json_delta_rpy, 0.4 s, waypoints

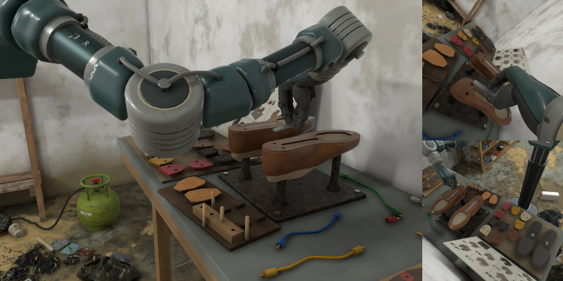R 563 -303 1023, 21 12 -97, 7 99 14, 9, tips 14 34 124, 23 59 125, 6 57 126, -10 42 58, -22 41 53. Base. Camera 51 -860 1226, 46 83 -32, 87 -49 0

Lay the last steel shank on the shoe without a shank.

{"arm": {"position": {"x": 22.1, "y": 0.6, "z": -22.8}, "rotation": {"roll": -0.3, "pitch": -1.3, "yaw": 7.8}, "grip": 0.00, "thumb": {"thumb_x": 0.2, "thumb_y": 7.2, "thumb_z": -2.0}, "index": {"index_x": -0.5, "index_y": -2.9, "index_z": -0.9}, "middle": {"middle_x": -0.2, "middle_y": -4.7, "middle_z": -2.0}, "ring": {"ring_x": -0.1, "ring_y": 0.1, "ring_z": -0.3}, "little": {"little_x": 0.3, "little_y": 0.0, "little_z": 0.0}}, "base": {"forward": 0.1, "left": 0.0, "turn_left": 0.0}}
